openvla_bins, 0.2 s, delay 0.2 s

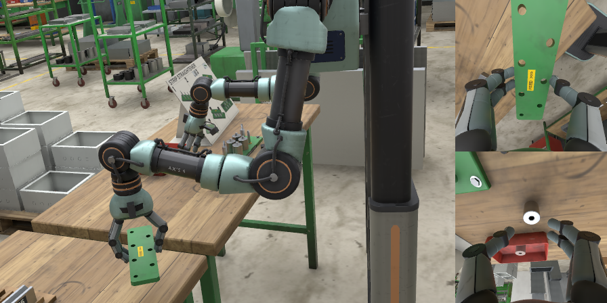R -126 4 1777, -20 84 49, -44 37 -82, 54, tips 0 -36 145, 12 35 146, -12 35 146. L -191 216 1156, 11 92 37, 97 -18 16, 52, tips 0 37 145, 12 -31 147, -12 -32 147. Base. Camera 722, -11 -92 -37

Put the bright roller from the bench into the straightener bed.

129 145 134 128 128 128 110 128 128 128 128 128 128 128 128 128 128 128 128 128 128 128 75 128 128 128 128 128 128 128 128 128 128 128 128
